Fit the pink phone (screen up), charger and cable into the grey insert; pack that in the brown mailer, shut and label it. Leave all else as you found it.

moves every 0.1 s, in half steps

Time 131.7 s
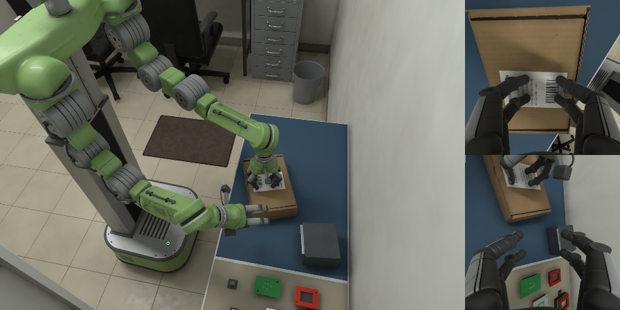C552 R510730370564569532576438482060t518462647i518538647m482538647r482462646e413713394 L521753418503600501400503493041t518529647i518471646m482472646r482529646e461688468

L496512502t501506500i500494501m500493501r500506501
L496490502t500512500i500488501m500488501r500510501
L497466510494496499500t500513500i500487501m500486501r500513501
L501444526483488496500t500506500i500491500m500492500r500508500
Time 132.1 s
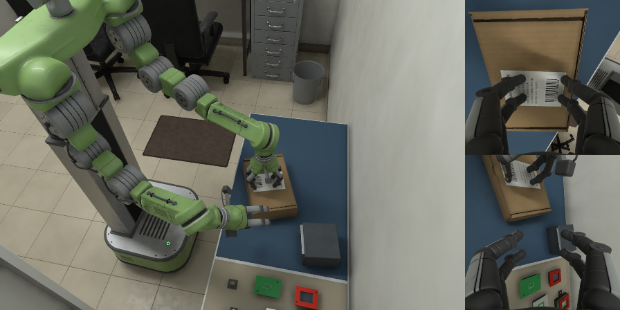C552 R511731370564570532576438482060t518462647i518538647m482538647r482462646e413713394 L521750418503600500400503492060t519539646i518463647m482462647r482537647e460688469

L499442542475482495500t499500500i500499499m500499499r500501499
R495494507e502498500 L500454548471478495500e475532559
L500468550471476495500t500498500i500502500m500502500
L504474548471476495500m500501500r500499500
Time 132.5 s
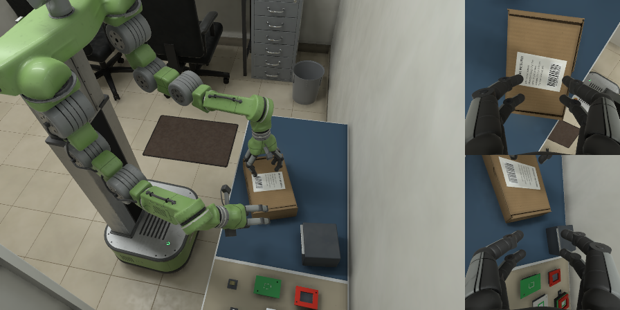C552 R510730370564569532576438482060t518462647i518538647m482538647r482462646e413713395 L522740426509598481403504476062t518539646i518461646m482461646r482538646e454694482

L504474546471478495500
L504474546471478495500
L502476546469478496500
L502476546469478494500
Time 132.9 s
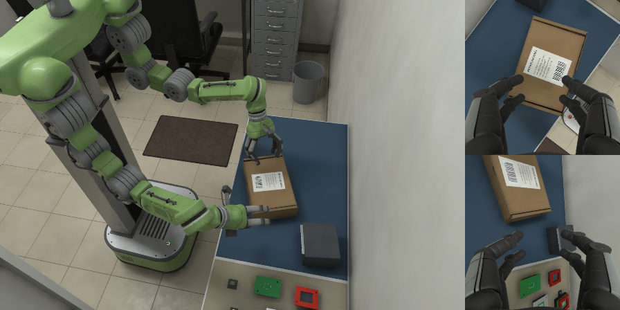C552 R511731370564570532576438482060t518462647i518538647m482538647r482462646e413713394 L523735435517591462408501460061t519538647i518462647m482462647r482538646e446700494

L500474548471476493500
L502474546471476495500
L501478544471478495500
L501480540473480495500
